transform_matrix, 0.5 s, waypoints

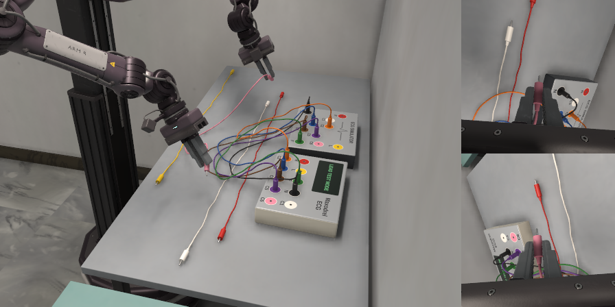R 430 -253 144, 59 -5 -81, -81 5 -59, 11. L 384 292 154, 44 17 -88, 83 31 47, 11. Base. Camera 888 -1051 751, -37 76 -54, 90 43 0
right matrix: -0.068 -0.806 0.588 0.430 -0.998 0.045 -0.054 -0.253 0.017 -0.590 -0.807 0.144; gripper: 0.011
left matrix: -0.355 0.825 0.439 0.384 0.935 0.311 0.172 0.292 0.005 0.471 -0.882 0.154; gripper: 0.011
base: 0.000 0.000 0.000

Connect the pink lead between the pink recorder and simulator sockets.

right matrix: -0.251 -0.776 0.579 0.530 -0.829 0.481 0.285 -0.234 -0.500 -0.408 -0.764 0.168; gripper: 0.000
left matrix: -0.505 0.648 0.570 0.522 0.700 0.694 -0.169 0.177 -0.505 0.314 -0.804 0.169; gripper: 0.000
